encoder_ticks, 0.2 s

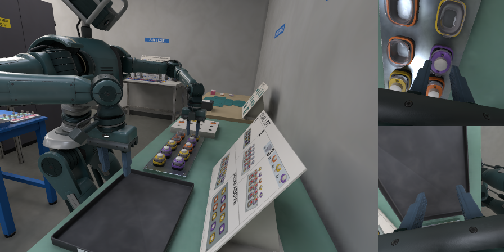R joints 107 103 -110 130 -90 86 -51, 282 -395 131, 2 11 -99, -98 21 0, 50. L joints 89 22 -103 88 -91 76 -36, 478 64 76, 0 0 -100, 97 -22 0, 32. Torso joints 439. Base. Camera 468 -856 414, -1 95 -31, 100 3 7
3260,3224,798,3522,1019,3022,1465,50,3061,2294,875,3054,1018,2918,1640,32,439,0,0,2048

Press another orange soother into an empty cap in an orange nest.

3260,3224,798,3522,1019,3022,1466,50,3083,2364,881,3117,1026,2933,1624,32,439,0,0,2048
